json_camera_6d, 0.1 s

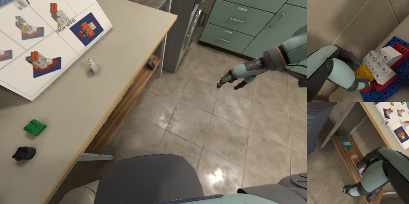R 261 -53 408, -3 44 90, -100 -8 1, 32, tips 12 9 104, 13 69 105, 5 37 62. L -653 -94 335, -3 42 91, 88 44 -18, 26, tips 13 -18 105, 18 -57 105, 4 -57 105. Base. Camera 1229, 3 -44 -90
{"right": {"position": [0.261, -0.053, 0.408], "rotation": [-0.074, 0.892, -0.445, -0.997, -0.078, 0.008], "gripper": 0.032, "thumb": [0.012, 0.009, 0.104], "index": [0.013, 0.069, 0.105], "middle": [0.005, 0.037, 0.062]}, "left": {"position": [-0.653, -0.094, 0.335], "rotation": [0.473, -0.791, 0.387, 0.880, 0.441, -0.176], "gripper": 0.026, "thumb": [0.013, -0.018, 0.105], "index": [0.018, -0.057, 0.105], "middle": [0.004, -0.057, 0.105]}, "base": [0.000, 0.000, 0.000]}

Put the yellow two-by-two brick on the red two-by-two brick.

{"right": {"position": [0.261, -0.053, 0.408], "rotation": [-0.074, 0.892, -0.446, -0.997, -0.079, 0.007], "gripper": 0.031, "thumb": [0.012, 0.008, 0.104], "index": [0.013, 0.069, 0.105], "middle": [0.005, 0.037, 0.062]}, "left": {"position": [-0.653, -0.093, 0.338], "rotation": [0.473, -0.791, 0.387, 0.880, 0.441, -0.176], "gripper": 0.012, "thumb": [0.014, -0.035, 0.101], "index": [0.017, -0.048, 0.102], "middle": [0.004, -0.049, 0.103]}, "base": [0.000, 0.000, 0.000]}
